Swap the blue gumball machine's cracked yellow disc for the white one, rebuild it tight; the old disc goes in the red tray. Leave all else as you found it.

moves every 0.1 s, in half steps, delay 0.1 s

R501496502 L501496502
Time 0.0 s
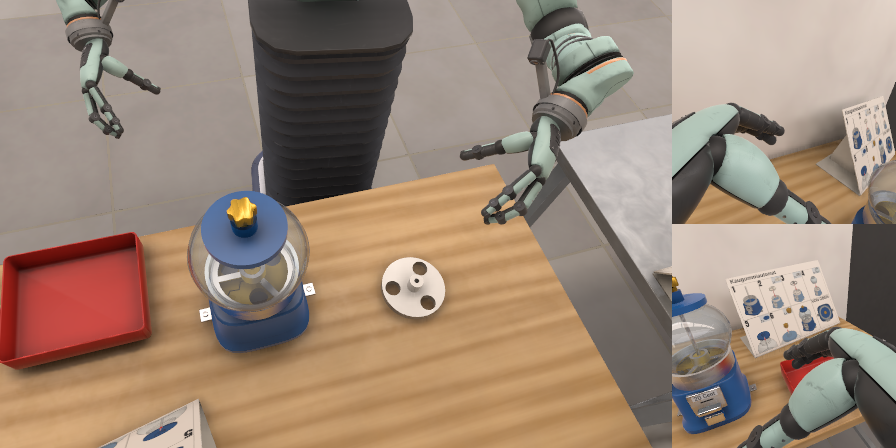C559 R432642382572561468461497408081t513490603i518589604m503590605e401628491 L555616336419556484489513599081t513510603i518411604m503411605e609629429

E510502
E536507
E568513
E593517
E599518
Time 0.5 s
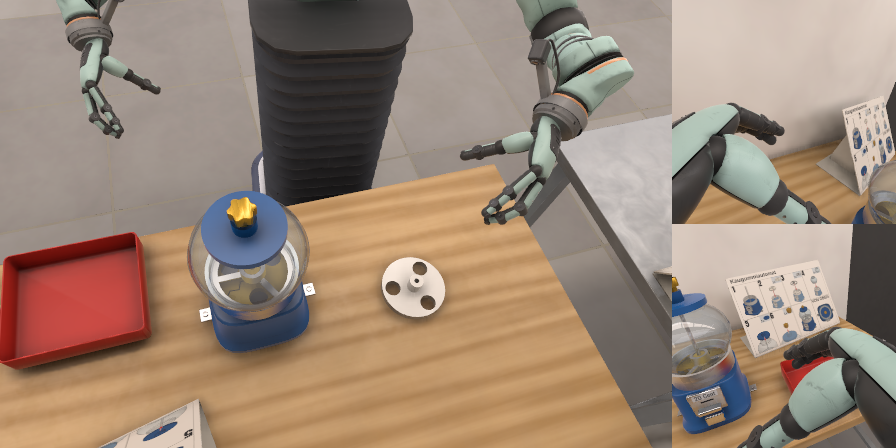C559 R432642382572561468461497408081t513490603i518589604m503590605e401628491 L555616336419556484489513599081t513510603i518411604m503411605e609629428

E583515
E552510
hold
hold
hold
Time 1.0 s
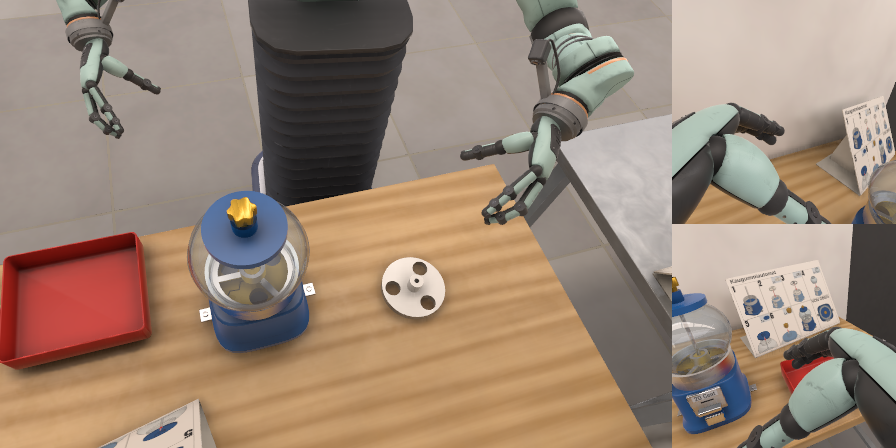C559 R432642382572561468461497408081t513490603i518589604m503590605e401628491 L555616336419556484489513599081t513510603i518411604m503411605e610629428

hold
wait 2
R511490489500500502500 L500496502502502496500
R524480474502502504500 L498496502503504488500t500498501i500502501m500503500
R541470457504502506500 L494498500503506482500t500492501i500508501m500508500
R554460440507502508500 L488500499504508476500t500489501i500511501m500512500
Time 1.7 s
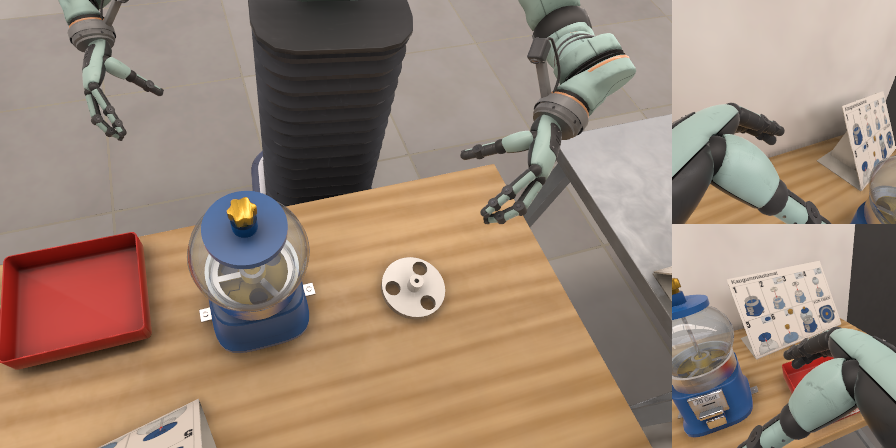C559 R436640378571563468460498408081t513490603i518589604m503590605e400632482 L555616336422561486492512599081t513509604i518412605m503412605e611626426

R559454430507504512500e485532365 L484500499508508471500t500488500i500512500m500512500
R561448428507506514500t500502501i500498501m500497500e489520346 L482502499508508469500t500497500i500501500m500501500
R563446429509506513500t500508501i500492501m500492500 L480504499508510467500t500492500i500504500m500502500
R563444431509506515500t500511501i500489501m500488500 L480502501508510467500t500497500i500503500m500504500
R563442431511508517500t500512500i500488500m500488500 L484500501508508471500t500492500m500504500
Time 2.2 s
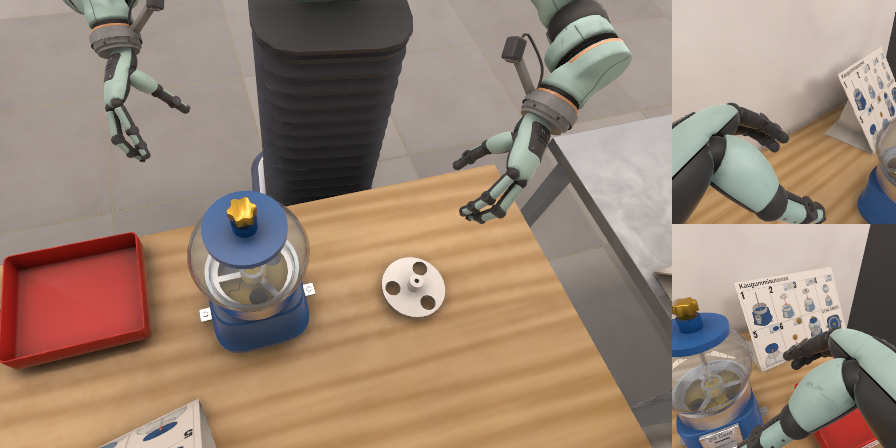C559 R453628358562573471457500410077t513494604i518583606m503585605e397634439 L550619335441581497502506600061t513496605i518424606m503422605e610616417

R563440431513508519500t500511500i500489500m500488500 L490498501506508474500t500499500i500501500m500501500
R561438432514508521500t500504500i500498500m500499500e547434336 L494498502505506480500t500497500i500502500m500501500
R560436434516510525500t500503500i500499500m500499500e562422349 L498496504503504488500t500502500i500501500
R556438442518510529500t500503500i500499500m500499500 L500496504
R551444450518510529500t500510500i500494500m500495500 Lm500501500
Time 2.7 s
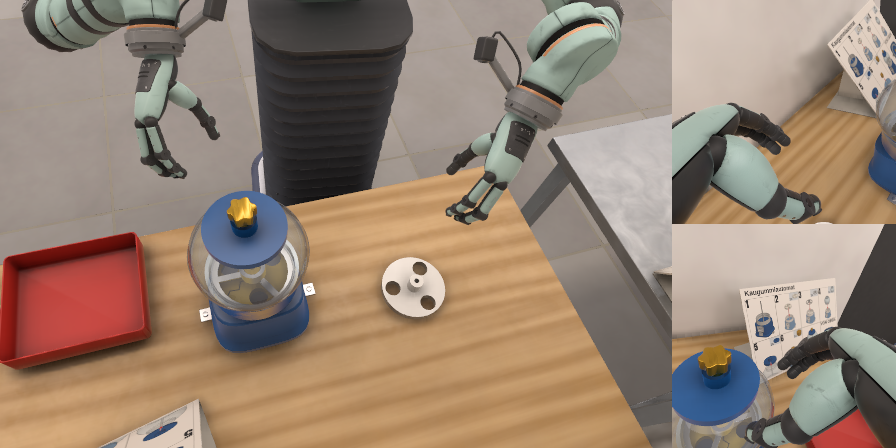C559 R469613339543588478449503414056t513505604i518574606m503575605e410614396 L548619335458591504508500600054t513493605i518427605m503426605e609610412

R543454459516510529500t500502500i500499500m500498500e550390414
R538462467516512529500t500503500i500498500m500499500e541378433
R530474472518512529500t500497500i500501500m500499500e545382449
R526484474518510527500e552398462
R523494480518510525500e554422472
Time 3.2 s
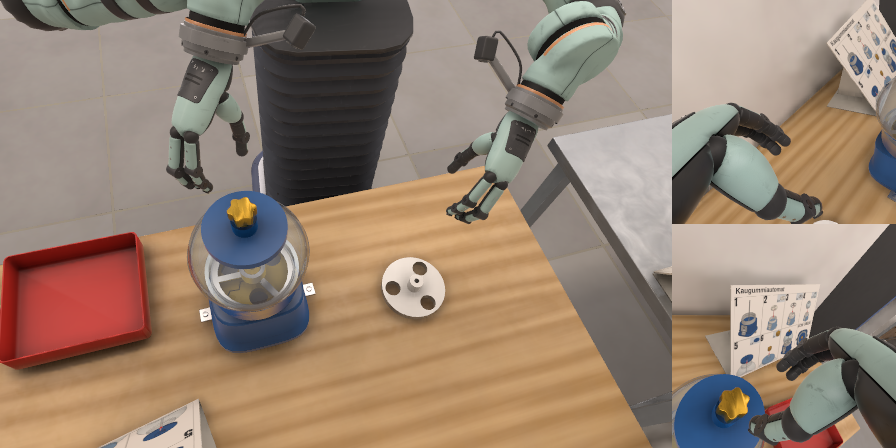C559 R478605329514599491439502421049t513510605i518571606m504571605e423583379 L549619335458590504508500600055t513494605i518427605m503427605e609610412

R517504487514508523500e551444480
R512516493507506514500e531472490
R508522497502502504500e516494495
R502514500
hold
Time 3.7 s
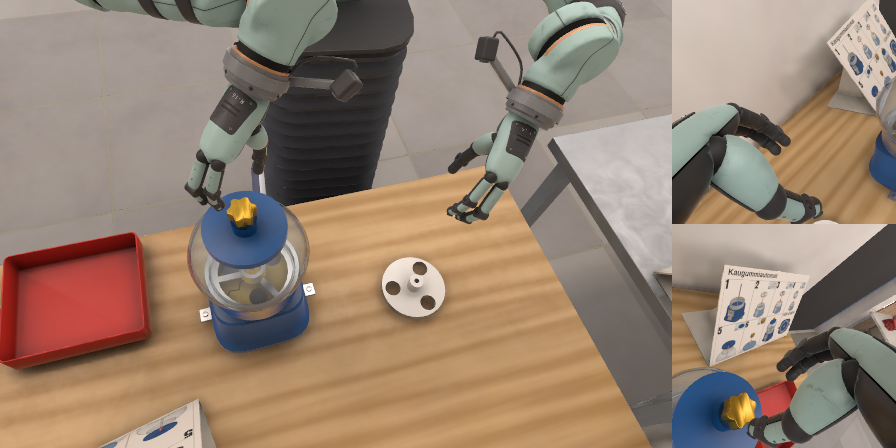C559 R482609325500600500434500425050t513508605i518571606m504571605e430575376 L549620335457590504508500600055t513494605i518427605m503427605e609610412

hold
R500498504500500500500
hold
R500496502
R500496502 L498496504
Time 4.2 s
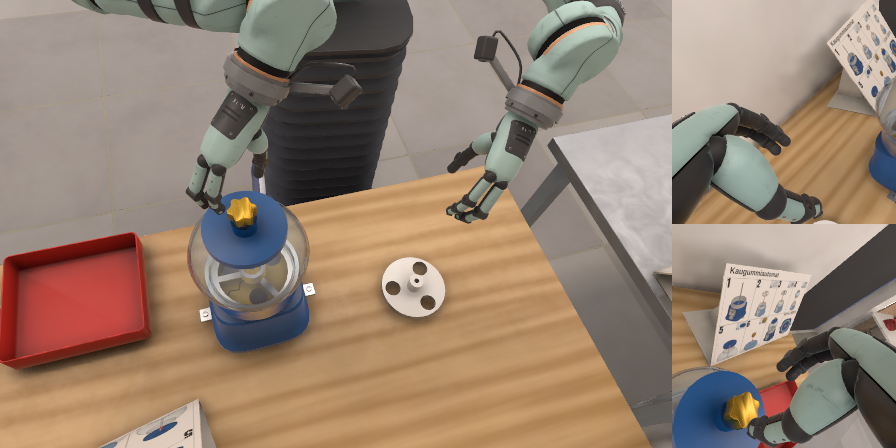C559 R481609325500600500434500425050t513508605i518571606m504571605e430575376 L549619335457590504508500600055t513494605i518427605m503427605e609610412

L498494504
hold
hold
hold
R500514504e500504500
R498532504t500503500i500498500m500497500e500506500
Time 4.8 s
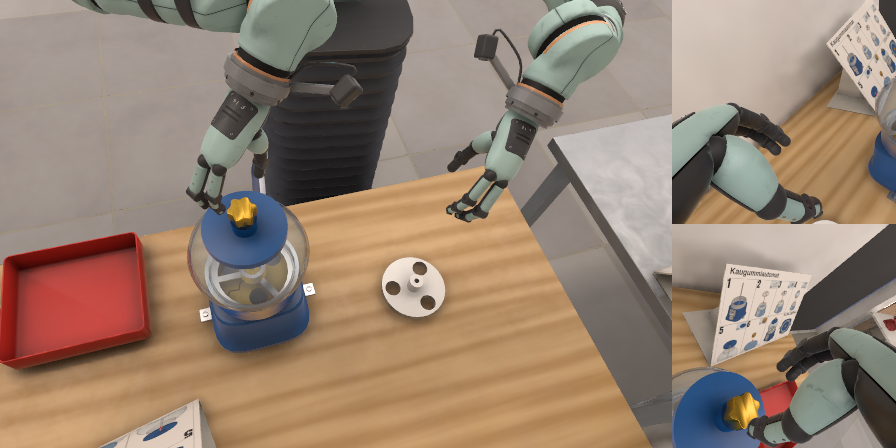C559 R482610325500600500434500425050t513508605i518571606m504571605e430575376 L548619336457590504508500600055t513494605i518427605m503427605e609610412

R498544504t500505500i500496500m500495500
R498548506i500496500m500495500
R498544506t500504500i500496500m500495500
R498534504t500504500i500495500m500495500
R498518504t500504500i500495500m500495500
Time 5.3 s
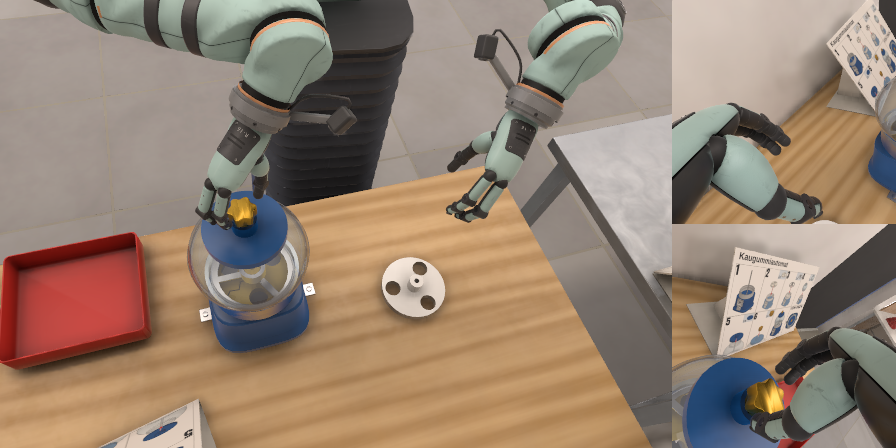C559 R481622326500600500434500425040t513513605i518566606m504565605e429581377 L548619336457590504508500600055t513494605i518427605m503427605e609610413

Rt500504500i500494500m500495500
Rt500504500i500494500m500495500
Rt500499500i500494500m500495500
R500498502t500503499i500497499m500498499
Rt500512497i500493498m500497498
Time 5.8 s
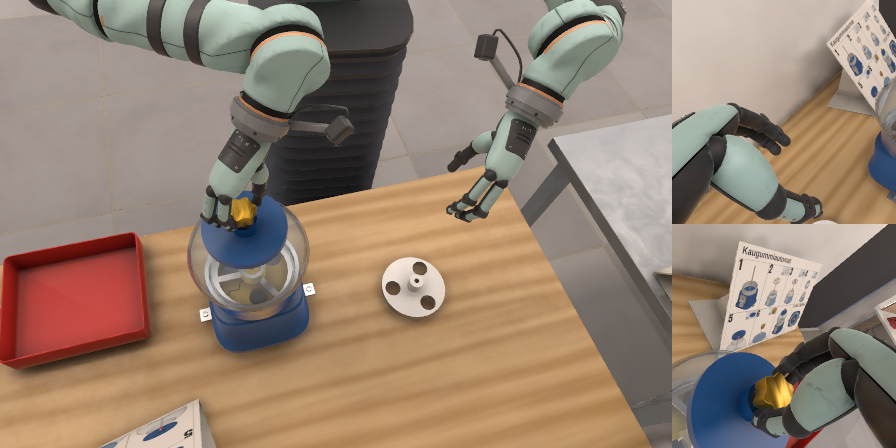C559 R481624326500600500434500425032t513515605i518559606m504559606e429581377 L548619336457590504508500600055t513494605i518427605m503427605e609610413

Rt501520495i500489497m500495498
Rt501522495i499488497m500494498
Rt501518496i499489497
Rt500514498i499491498
Rt500513497
Rt500514497
R498494504m500495499
R498494506
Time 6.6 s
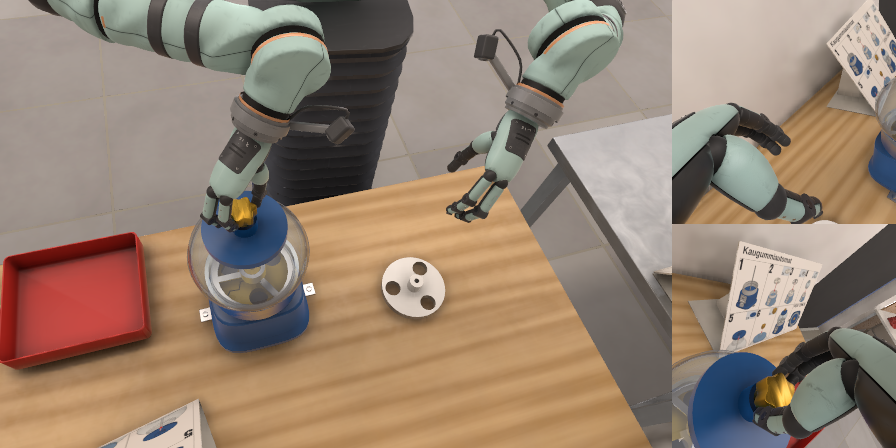C559 R481624326500600500434500425029t513517604i518559605m503559605e429581377 L548619336457590504508500600055t513494605i518427605m503427605e609610413

Rt500515496i500490497m500494498
Rt500517496i500488497m501493498
Rt500519495i500487497
R498494504t500520495m501492498
R498494504500482500500i499486496
R498494504500440500500
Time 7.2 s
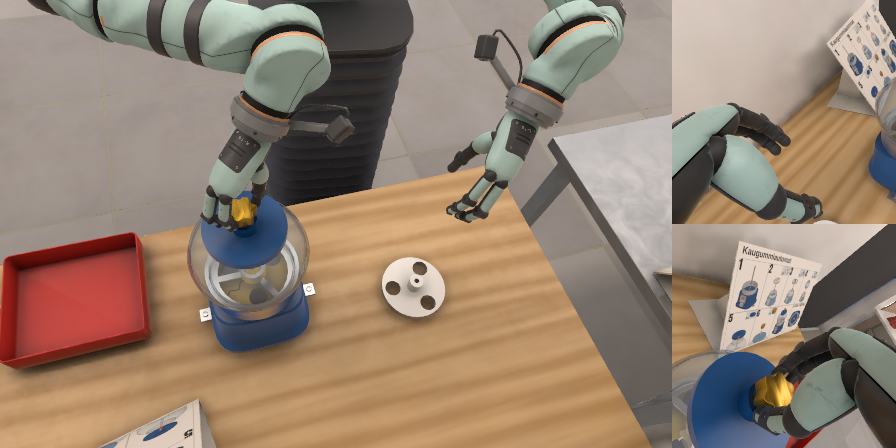C559 R481624326500600500438500421029t514518604i519559605m504559606e428582377 L549619336457590504508500600055t513494605i518427605m503427605e609610413

R498494504500406498500
R496494504500394498500
R496494504500390500500
R498496504498390500500
R498496504498390498500
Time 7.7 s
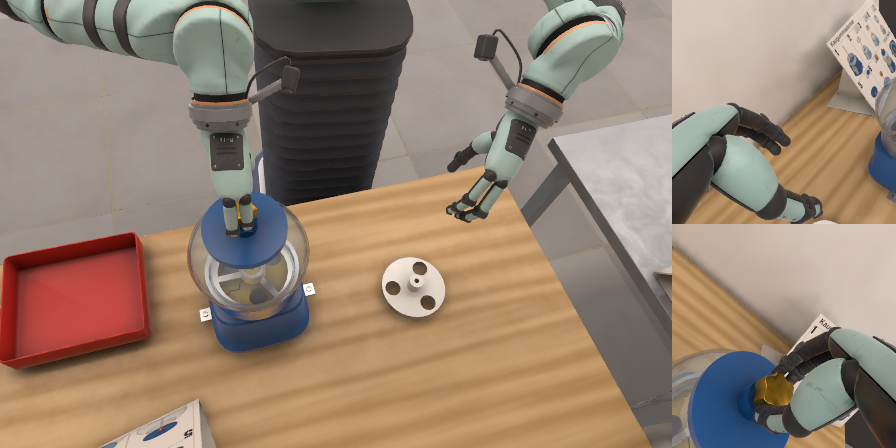C559 R481624326499600501529501404028t514518605i518559605m504559606e411592386 L548619336457590504508500600055t513494605i518427605m503427605e609610413

R496494502500390498500
R496494502500390498500e508522499
R498496502500392498500
R498496500500392498500
R498494500500392498500
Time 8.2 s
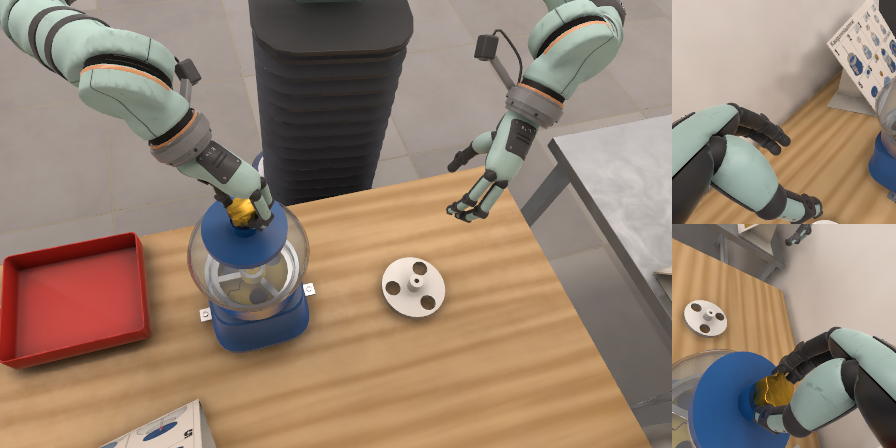C559 R481624327499600500597501476028t514518605i518559605m504559606e414596385 L549619336457590504508500600055t513494605i518427605m503427605e609610412

R498494502500390500500
R500496502500390500500
R500494500500406500500t500512497i499491498m500495498
R500494502500448500500t500502500i500499500m500499500
R500494502500500500500t500499500i500501500m500501500
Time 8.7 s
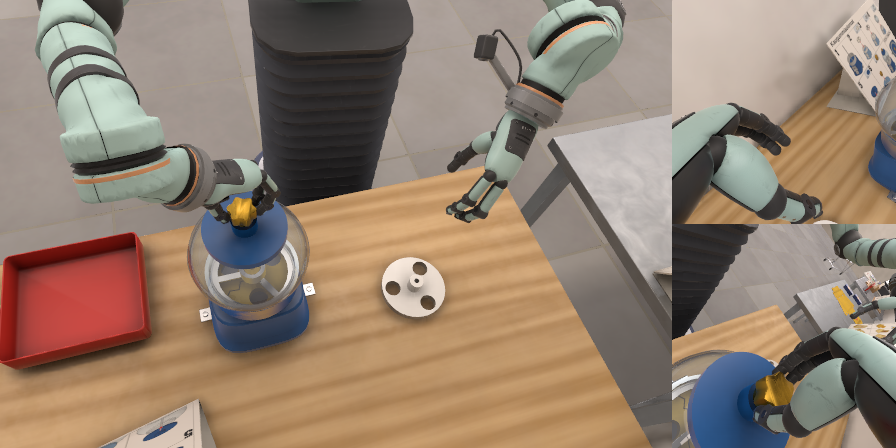C559 R481624327500600500583499556030t514518605i518560606m504560606e434590376 L549619336457590504508500600055t513494605i518427605m503427605e609610412

R500496502500556502500t499499500i500501500m500502500
R498496502500594502500t499499500i500502500m500502500
R496496504498608500500t500498500i500502500m500503500
R498496504498610498500t500493500i500507500m500507500e425520541
R500496502498610498500i500508500m500507500
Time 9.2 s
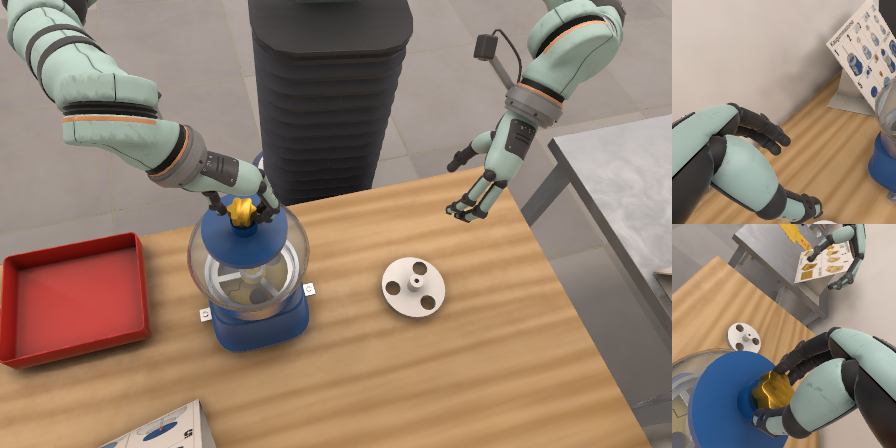C559 R481624327499600500598501480038t514514605i518564606m504564606e415595385 L548619336458590504508500600055t513494605i518427605m503427605e609610413

R500496502498610498500t499496499i499506499m500505499
R502496502500610498500t499499500i499502500
R502496504500608498500i500499500e500486496
R502496504498608498500i500499500
R502498502498610500500
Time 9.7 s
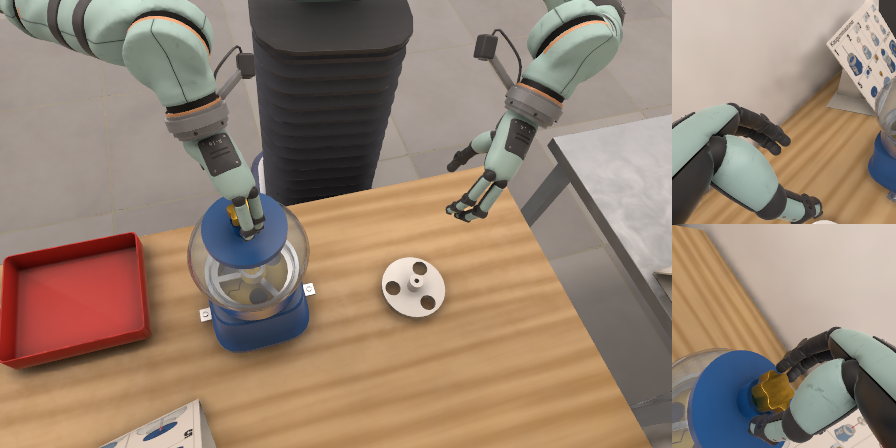C559 R481624327500600501532501405046t513510605i518569605m504569605e410591387 L548619336458590504508500600055t513494605i518427605m503427605e609610412

R502496502500610502500
R502494502500608502500t500504500i500496500m500496500
R502494502498608502500t500505500i500495500m500495500
R500494502498592504500i500495500
R500494502500548504500t500504500i500495500m500495500
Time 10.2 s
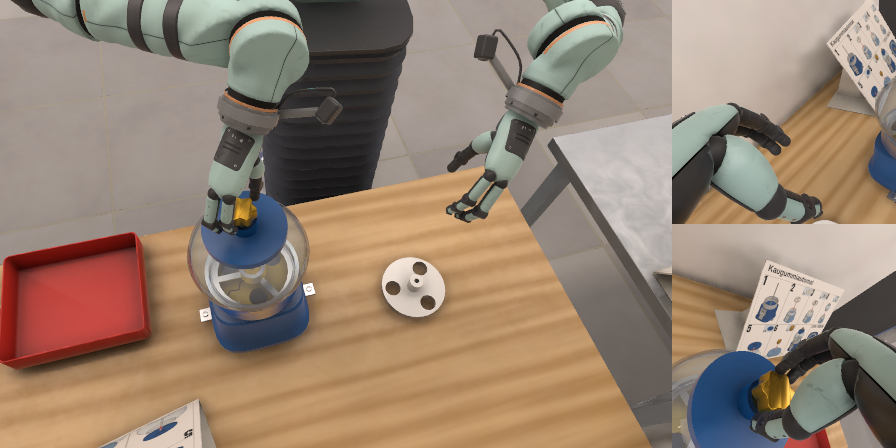C559 R481624326501600500439500421038t513514605i518564605m504565605e427581377 L549619336457590504508500600055t513494605i518427605m503427605e609610412

R500496502500514502500t500505500i500495500m500495500
Ri500495500m500495500
Rt500505500i500501500m500495500
Rt500503499i500498500m499500500
Rt500511497i500493498m500498499
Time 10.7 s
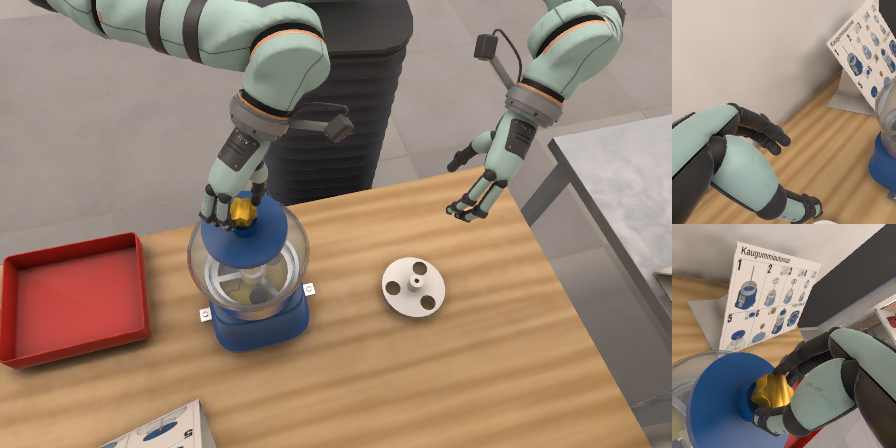C559 R481623326500600500434500425031t513517605i518562605m504560605e429580377 L548619336458590504508500600055t513494605i518427605m503427605e609610412

R500496504500482500500t500514497i499490498m500497499
R498498504500440500500
R498498504500406500500t501513497i499490498m500495499
R496496504500394500500t501515496i500489497m501495498
R496496502500390498500t501517495i500487497m501494498
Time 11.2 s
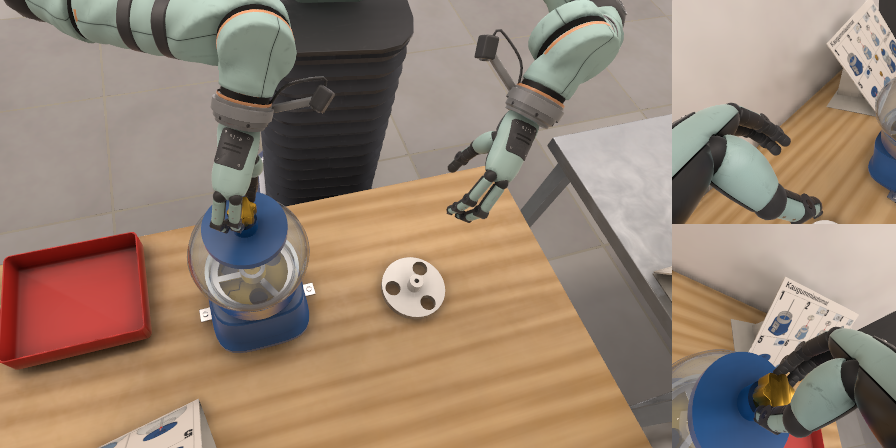C559 R481623327499600501488501401029t514519604i518561605m503560605e417589382 L548619336457590504508500600055t513494605i518427605m503427605e609610412

R498496502500390498500t500519495i499486497m501494498
R498496502500390498500
R498496502500392498500
R498496502500392498500t499518495
R500498502500392498500
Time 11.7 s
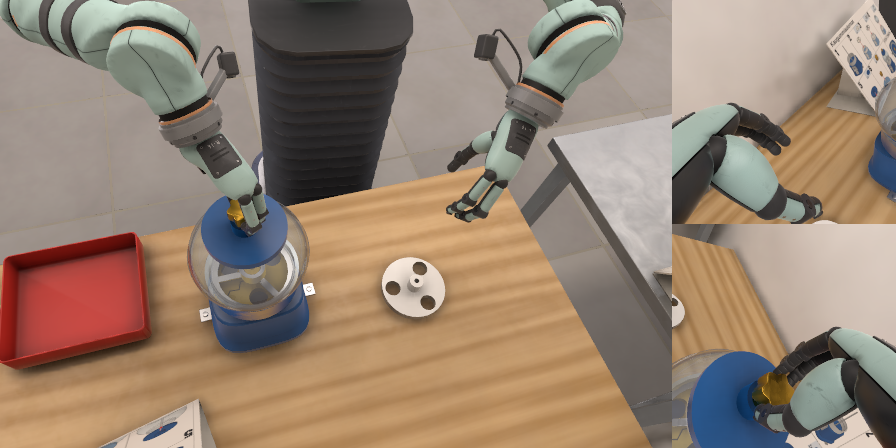C559 R481623327499600500580501439028t514519604i517561605m503560605e409594388 L548619336457590504508500600055t513494605i518427605m503427605e609610412

R500498500500392498500e552514472
R500496502500390500500
R500496502500390500500
R500498502502390500500
R502496502500408500500t499511498i500491498m500496499
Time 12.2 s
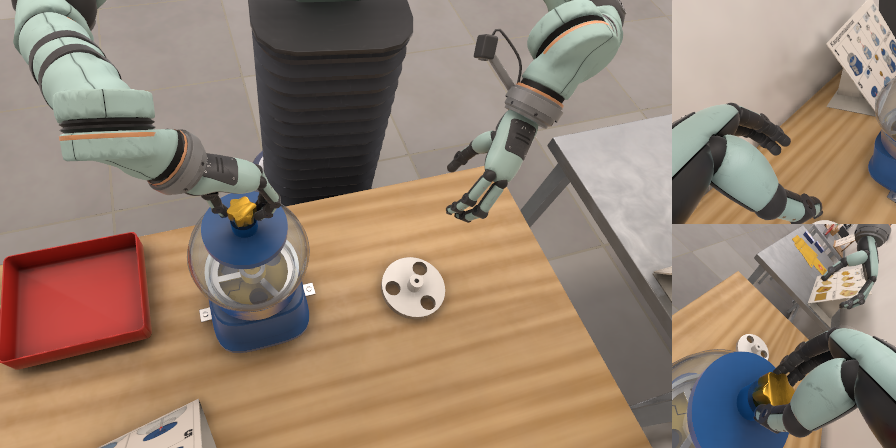C559 R481623326501600500593499537028t513520604i517561606m503560605e428592379 L548619336458590504508500600055t513494605i518427605m503427605e609610412

R502496502500448502500t500502500i500499500m500499500
R500496504500500502500t500499500i500501500m500501500
R500496504500556502500t500499500i500502500m500502500
R498498502500594502500t500499500i500502500m500503500
R498498504500608500500t500499500i500503500m500503500
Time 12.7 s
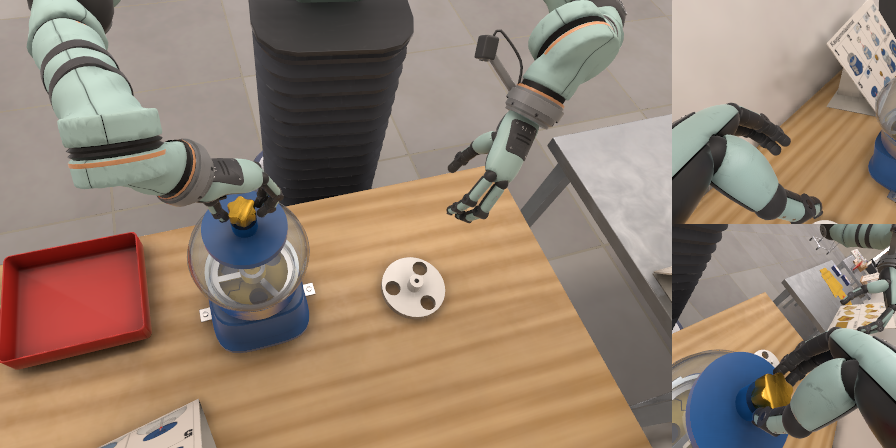C559 R481623326499600500598501521033t513516605i518563606m503562605e424593380 L548619336457590504508500600055t513494605i518427605m503427605e609610412

R498496504498610498500t500493500i500507500m500507500
R500496504498610498500m500505500e438504534
R502496504500610498500i500503500m500504500
R502496502500610498500t499498500
R502496502498608498500
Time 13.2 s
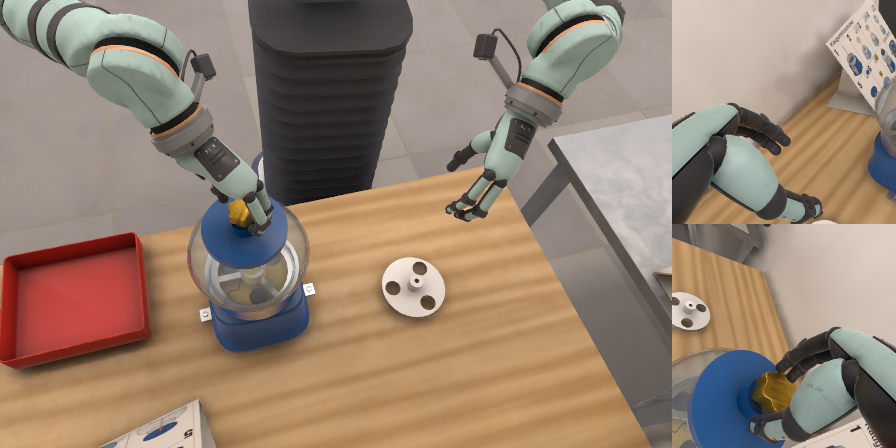C559 R481623326499600501567501426046t513510605i518569606m503568605e408592388 L548619336458590504508500600055t513494605i518427605m503427605e609610412

R502498504498608498500
R502496504500610500500
R502496502500610500500
R502496502500610502500t500505500i500496500m500496500
R502496502500608504500i500495500m500495500
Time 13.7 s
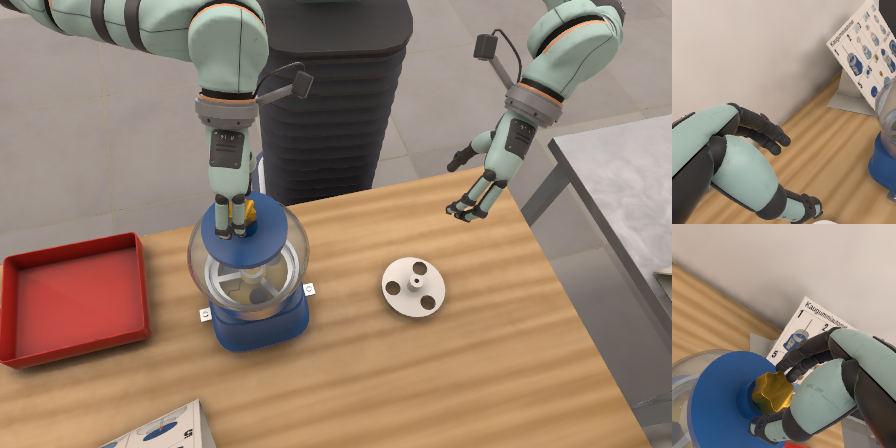C559 R481624327502600501470501405045t512511605i518568606m503568605e419584381 L548619336458590504508500600055t513494605i518427605m503427605e609610412

R500494502498590504500t500505500i500495500m500495500
R500494502498548504500t500505500i500494500m500495500
R500496504500514502500t500505500i500494500m500495500
Ri500493500m500495500
Rt500500499i500498500m500495500
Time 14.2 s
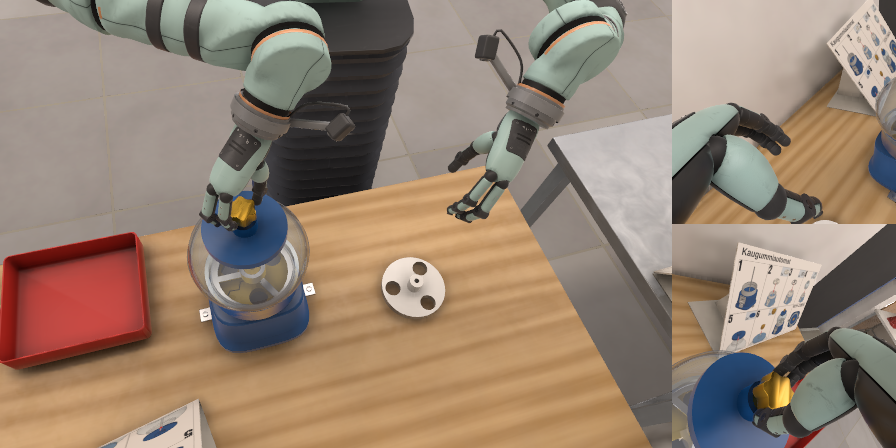C559 R481623326500600500434500425031t513517605i518561606m503561605e429578377 L549619336457590504508500600055t513494605i518427605m503427605e609610412

Rt500507498i499494498m500499499
Rt501515496i499490497m500497498
R500496504500482500500t502522494i499485496m500495498e490522505
R500496504500440500500
R498496504500406500500t502520495
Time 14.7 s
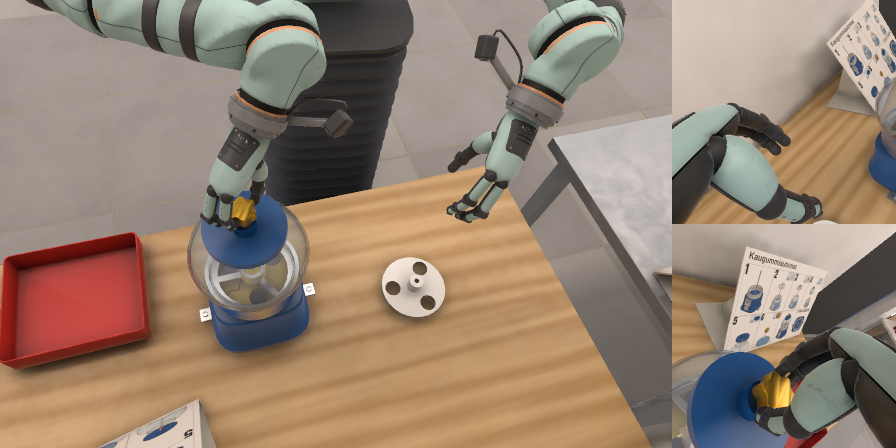C559 R481623326500600500451500413029t512519604i518560606m503560605e424583379 L549619336457590504508500600055t513494605i518427605m503427605e609610413

R496496502500394500500t502519495m501494498
R498496502500392500500i500484496
R500496502500392500500
R500496502500392498500
R500496502500390498500
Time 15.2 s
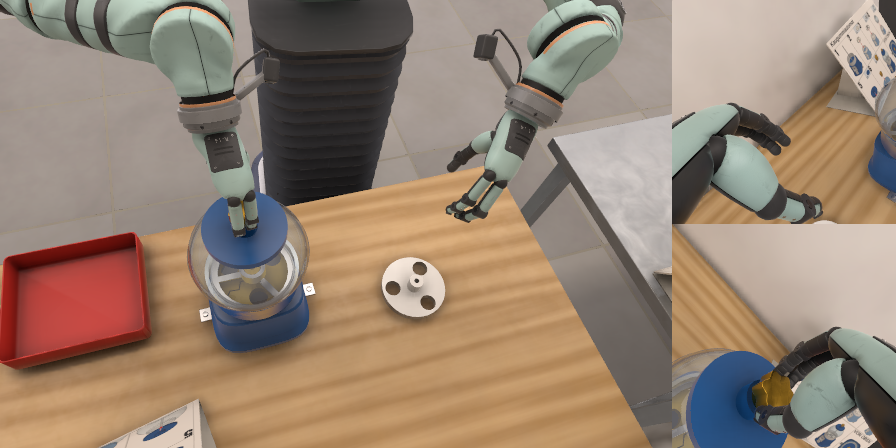C559 R481623326499600500548501412028t513519604i519560606m503559605e409591387 L548619336457590504508500600055t513494605i518427605m503427605e609610413

R500496502500390498500
R500496502502392498500
R500496502502392498500e552516472
R500496504502392500500
R500496504502390500500
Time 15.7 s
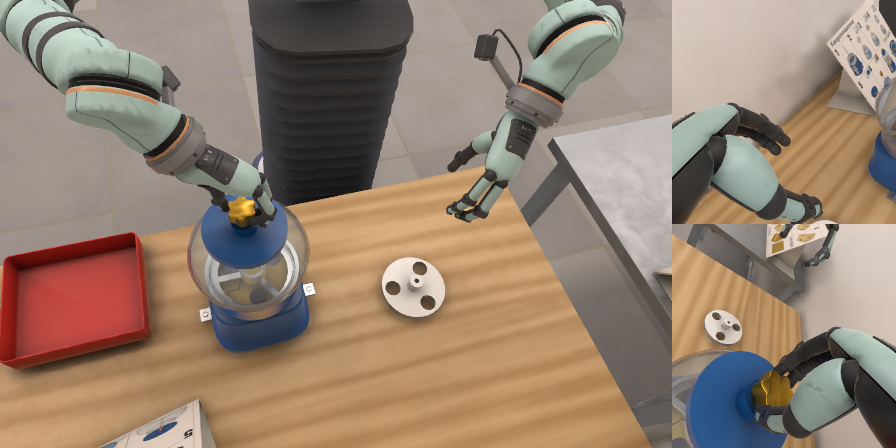C559 R481623326500600500600500496028t513519604i519560606m503559605e418595383 L549619336458590504508500600055t513494605i518427605m503427605e609610413

R500496504500390500500
R500496504500408500500t500512498i499491498m500497499
R500496504500450500500t500502500i500498500m500499500
R500496504500502502500t500499500i500501500m500501500
R498496504500556502500t500499500i500502500m500502500
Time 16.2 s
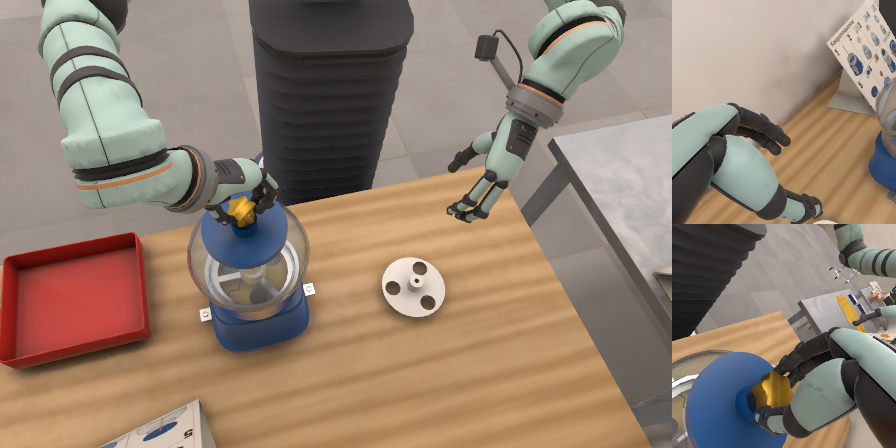C559 R481623326501600500583499555030t513517605i519561606m503560605e434589376 L549619336457590504509500600055t513494605i518427605m503427605e609610412

R498498504500594502500t500499500i500503500m500503500
R498496504500608500500t501499500i500503500m500503500
R498496502500610498500t500494500i500507500m500507500
R500496502498610498500
R502496504498610498500i499504499
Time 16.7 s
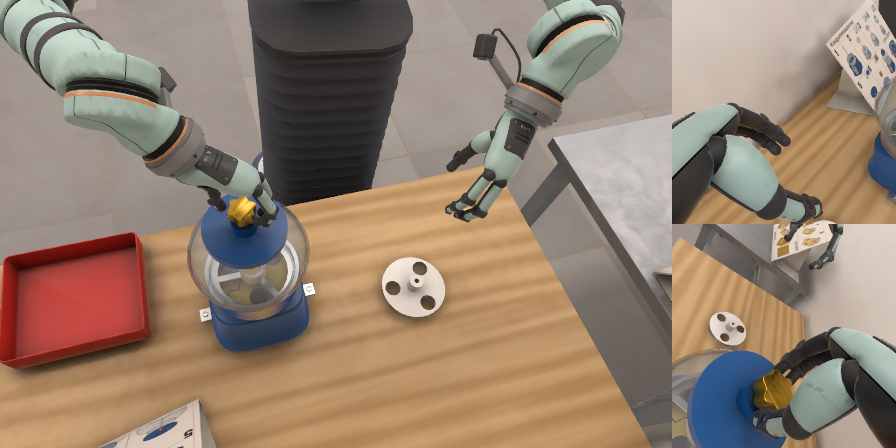C559 R481623326499600500592501460043t513512605i519568606m503567605e411593386 L548619336458590504508500600055t513494605i518427605m503427605e609610413

R502498504500610498500e477484512
R502498504500610498500
R502496502498610500500
R502496502498608500500
R502496502498608500500
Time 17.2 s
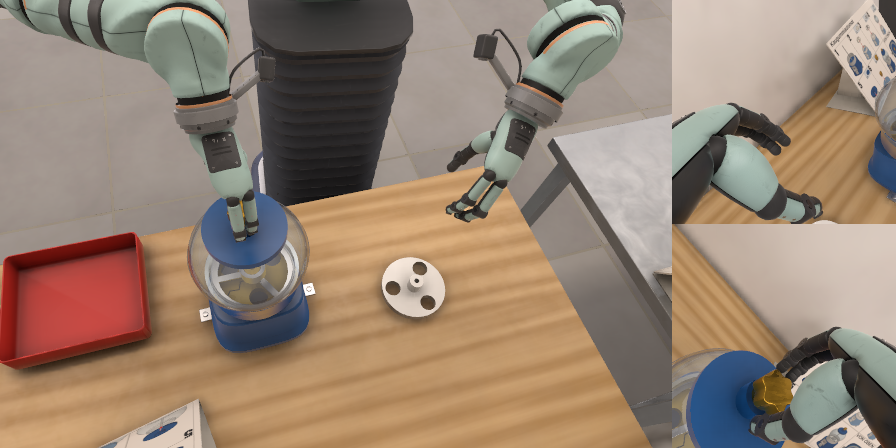C559 R481623327500600501512501401046t513510605i518569605m503569605e412587385 L548619336458590504508500600055t513494605i518427605m503427605e609610412

R502496502500610502500t500506500i500495500m500496500
R502496502500610502500m500495500
R502494502498592502500t500506500i500495500
R500494504498548504500t500505500i500495500m500495500
Rt500504500m500496500
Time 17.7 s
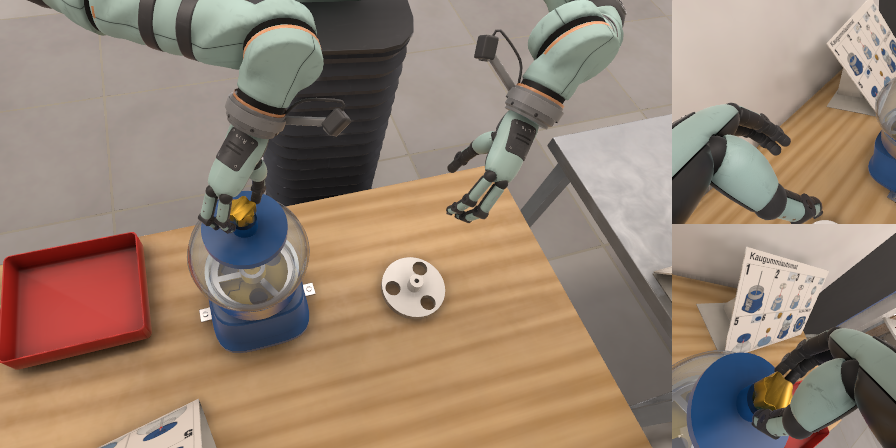C559 R481623326501600500436500423036t513516605i518564605m503564605e427580377 L549619336457590504508500600055t513494605i518427605m503427605e609610412

Rt500504500i500496500m500496500
R498496502500500500500t500500499i500501500m500501500
Rt500507499i500497500m500499500
Rt501515497i500492499m500496499
R498496502500484500500t501521494i499487497m500493498
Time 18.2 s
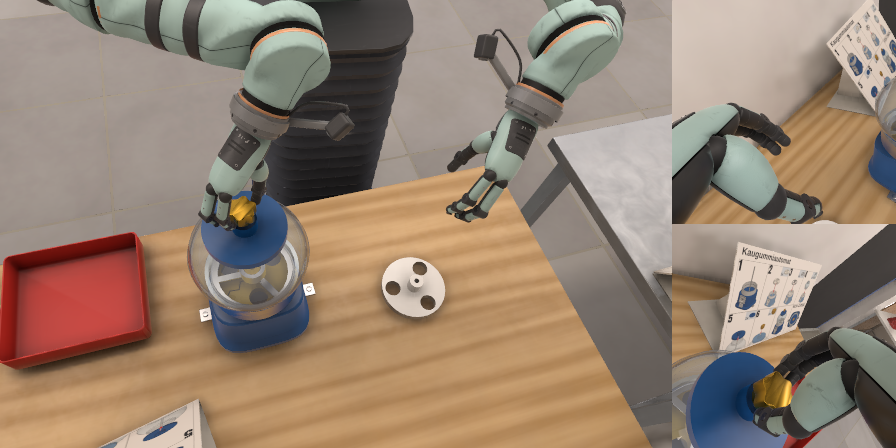C559 R481623326500600500434500425031t513518604i518562605m503562605e429578377 L548619336457590504508500600055t513494605i518427605m503427605e609610413

R498496502500442500500
R498498502500406500500t501521494i499487497m500492498
R496496502500392498500t501520494
R496496502500390498500i500487497
R498498502500390500500m501493498
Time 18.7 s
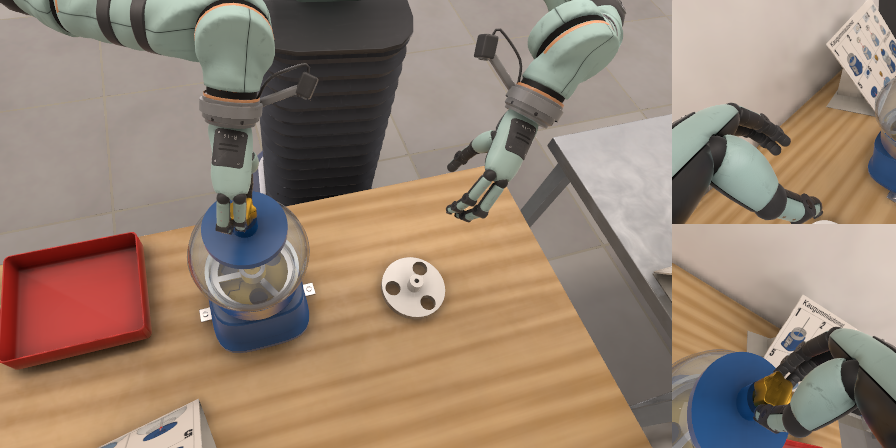C559 R481623327500600501499501400028t514519604i517561605m503560605e416586382 L548619336457590504508500600055t513494605i518427605m503427605e609610413

R498496502498390500500
R498496502500390498500
R498498502500390498500
R500496500500390498500
R500496500500392498500t499520494e552520472
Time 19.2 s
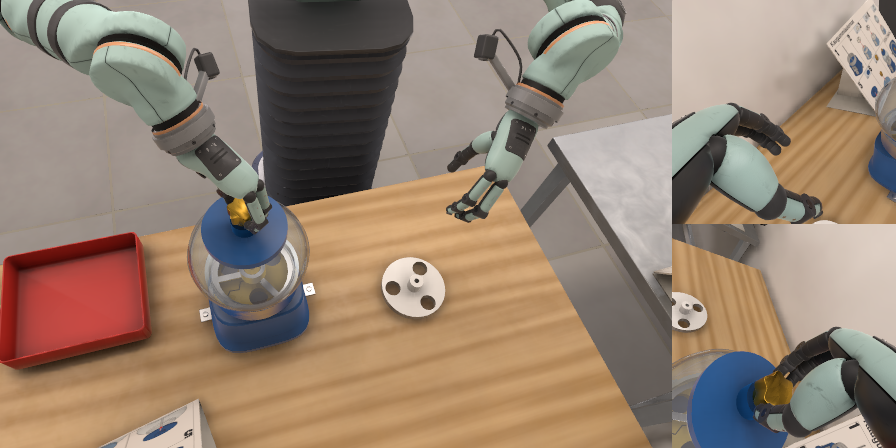C559 R481623327499600500590501457028t515519604i518561605m503560605e411593387 L548619336457590504508500600055t513494605i518427605m503427605e609610413

R500496502500392498500
R500496502500390500500
R502496502500390500500
R502496502500406500500t499512497i500492498m500496499
R502496504500448500500t500502500i500499500m500499500
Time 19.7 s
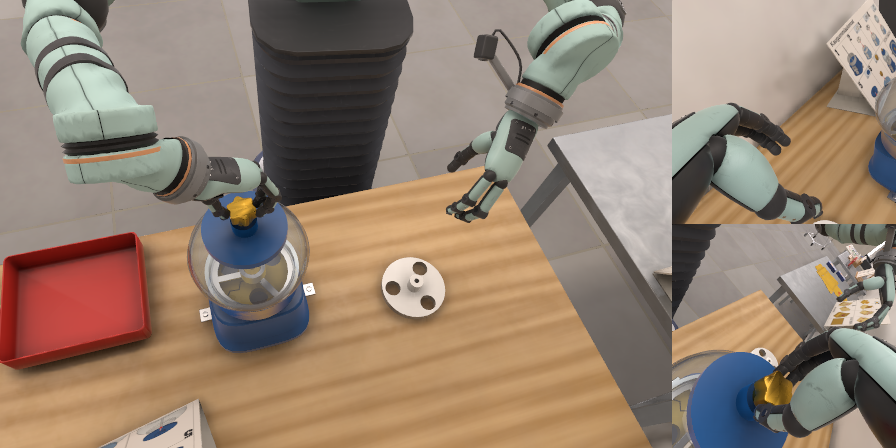C559 R481623326501600500586499551028t514520604i518561605m503561605e432590377 L548619336458590504508500600055t513494605i518427605m503427605e609610412

R502496504500500502500t500499500i500501500m500501500
R500496504500556502500t500499500i500502500m500502500
R498498504500594502500t500499500i500502500m500503500
R498496504500608500500t500499500i500503500m500503500
R498496504498610498500t500493500i500507500m500507500
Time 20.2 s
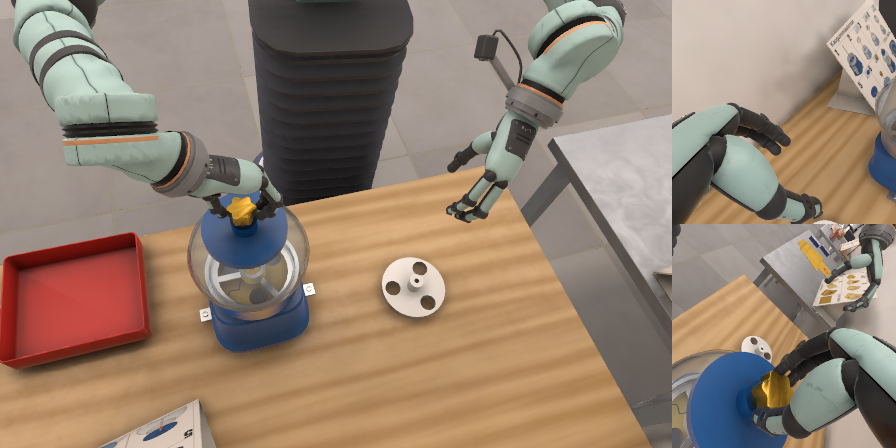C559 R481623326498600501600502500035t514516605i518564605m503563605e418593382 L548619336457590504508500600055t513494605i518427605m503427605e609610413

R500496502498610498500t499493500i500505500m500505500
R502498502498608498500t499495500
R502496502498608498500e477482512
R502496504500608498500
R502496504500610498500
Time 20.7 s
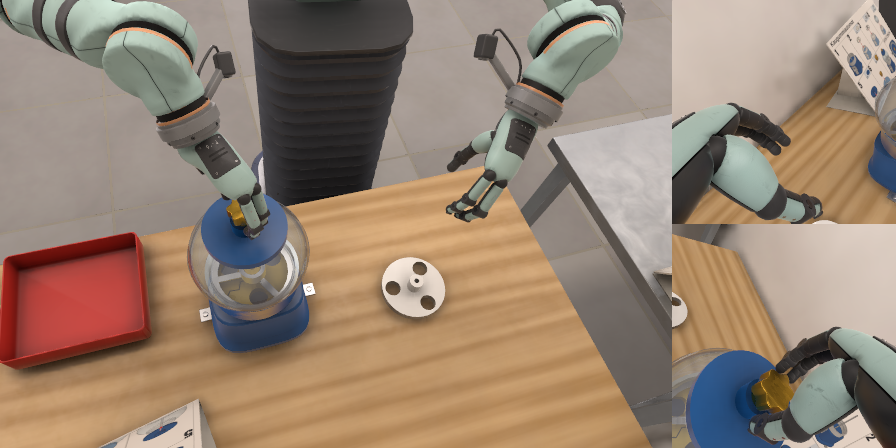C559 R481623327500600501551501414045t513510605i518568605m503568605e408589388 L548619336457590504508500600055t513494605i518427605m503427605e609610412

R502496502498610500500
R502496502498610502500
R502496502500608502500t500506500i500495500m500495500
R502496502500608502500
R502494502498592504500i500495500m500495500
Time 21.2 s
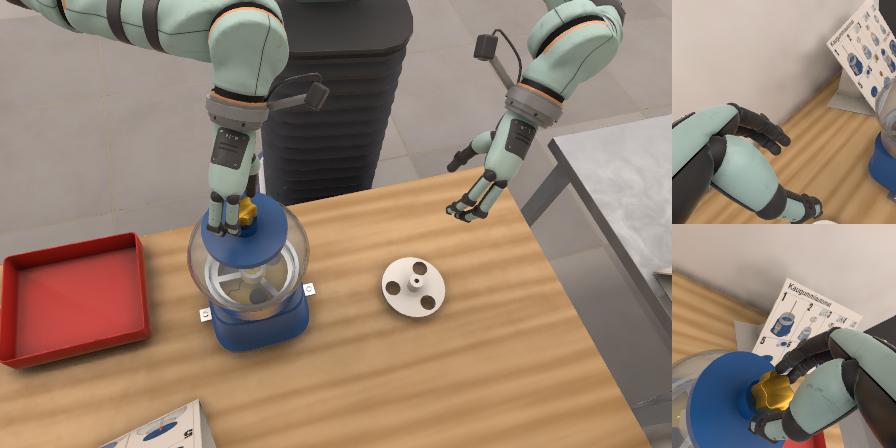C559 R481623326502600501452502412039t513514605i518565605m503565605e423581379 L548619336458590504508500600055t513494605i518427605m503427605e609610412

R500494502498548504500t500505500i500495500m500495500
Ri500495500m500495500
Rt499504500i500495500m500495500
Rt500502500i500498500m501499500
Rt500510498i499494499m501498499
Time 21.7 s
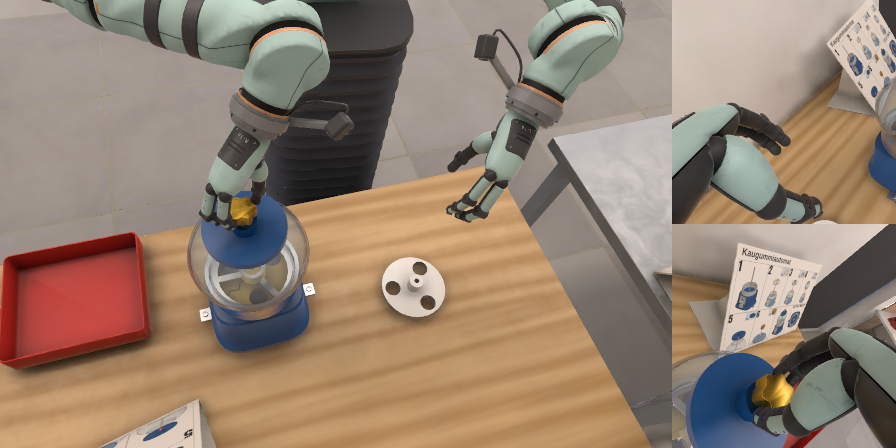C559 R481623326500600500435500424031t513517605i518561606m503560606e429577377 L548619336458590504508500600055t513494605i518427605m503427605e609610412

Rt501518495i499489497m500496498
R500496504500484500500t501521494i499487496m500494498
R498496504500442500500
R498496502500406500500t501520494i500485496m501492498
R498496502500394500500
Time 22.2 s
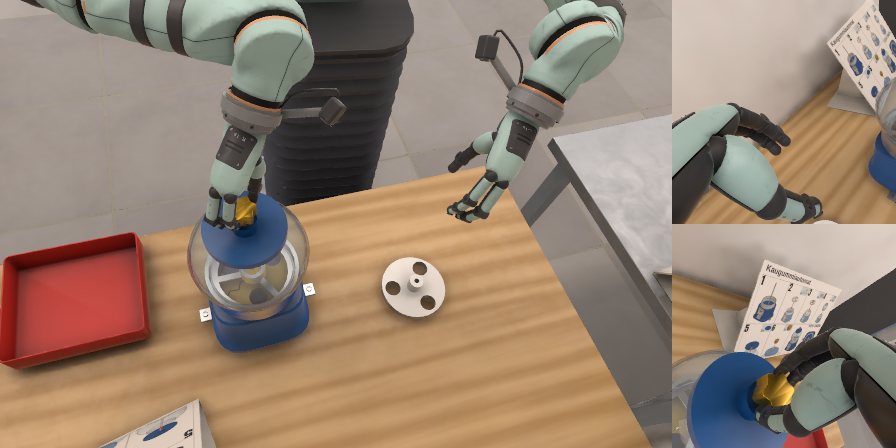C559 R481623326500600501469501405028t513519604i518561605m503559605e420583380 L549619336457590504508500600055t513494605i518427605m503427605e609610412

R498496502500392498500
R500496502500390498500
R500496502500390498500
R500496502500392498500
R498496502500392498500
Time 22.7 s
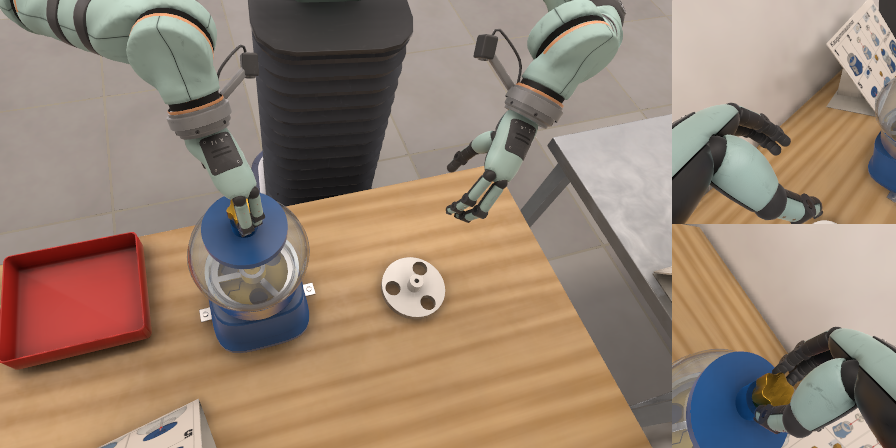C559 R481623326499600501565501424028t514519604i519561605m504559605e408590388 L548619336457590504508500600055t513494605i518427605m503427605e609610412

R500496502500390498500
R500496502500390498500
R500496502502392498500
R500496502502392500500
R500496504500390500500
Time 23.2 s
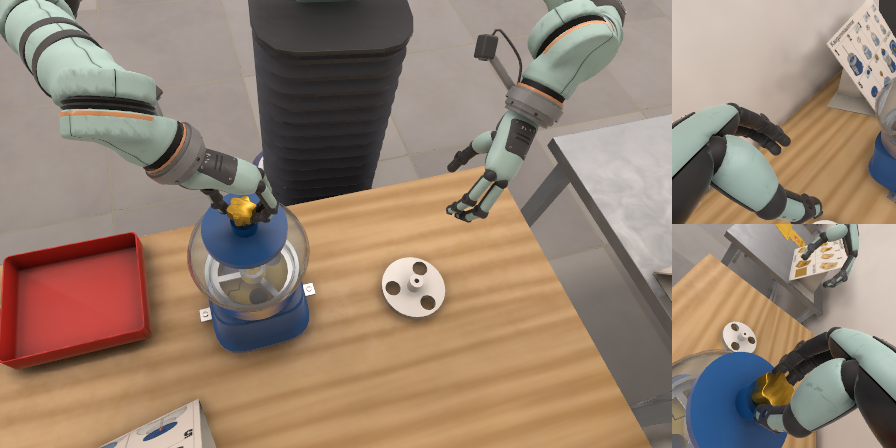C559 R481623326500600500599500517028t514519604i519561605m504559605e422592381 L548619336458590504508500600055t513494605i518427605m503427605e609610412

R500496504500406500500t500512497i499491498m500495498
R500496504500450500500t500502500i500498500m500499500
R500496504500502502500t500499500i500501500m500501500
R498496504500556502500t500499500i500502500m500502500
R498496504500594500500t500499500i500502500m500503500
